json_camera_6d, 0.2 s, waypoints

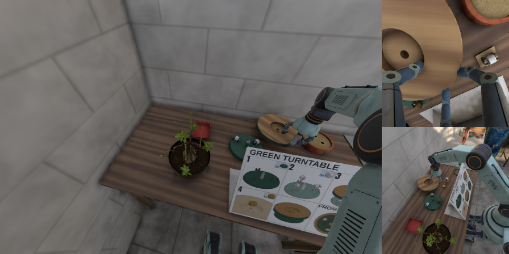R 500 68 660, 0 66 75, 24 73 -64, 64, tips 0 -55 146, 27 18 144, -28 18 144. Base. Camera 644, 0 -66 -75
{"arm": {"position": [0.500, 0.068, 0.660], "rotation": [0.972, -0.176, 0.157, 0.236, 0.733, -0.638], "gripper": 0.064, "thumb": [0.000, -0.055, 0.146], "index": [0.027, 0.018, 0.144], "middle": [-0.028, 0.018, 0.144]}, "base": [0.000, 0.000, 0.000]}

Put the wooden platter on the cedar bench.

{"arm": {"position": [0.512, 0.077, 0.677], "rotation": [0.975, -0.168, 0.147, 0.223, 0.747, -0.627], "gripper": 0.049, "thumb": [0.000, -0.014, 0.136], "index": [0.018, -0.007, 0.135], "middle": [-0.019, -0.008, 0.135]}, "base": [-0.001, 0.000, 0.000]}
